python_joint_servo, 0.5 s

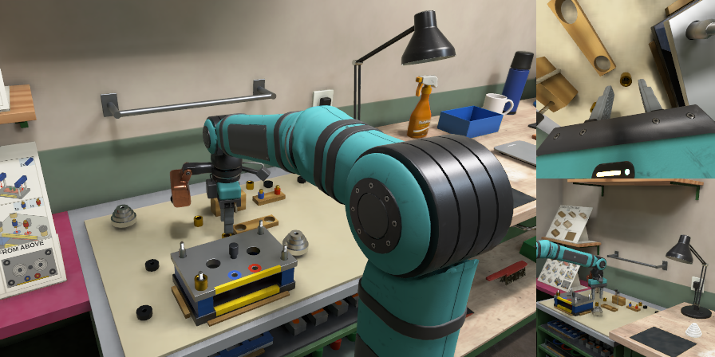R joints 24 0 108 0 72 -79, 591 -239 66, 0 0 -100, -81 58 0, 44. Camera 8 333 601, 56 -69 -45, -77 -64 4
arm.servo_j([0.425, -0.005, 1.884, 0.003, 1.260, -1.377])
arm.gripper.move(0.044)

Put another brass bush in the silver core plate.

arm.servo_j([0.425, -0.003, 1.896, 0.001, 1.243, -1.377])
